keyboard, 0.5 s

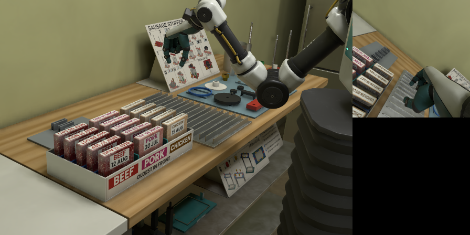R 20 379 1364, 0 100 1, -83 -1 56, 19, tips 15 23 124, 15 71 126, 6 43 74, -10 40 66, -22 39 59. Base. Camera 638, 2 39 92, 100 -6 0

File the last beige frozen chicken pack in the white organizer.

> d11 r6 w2 x1
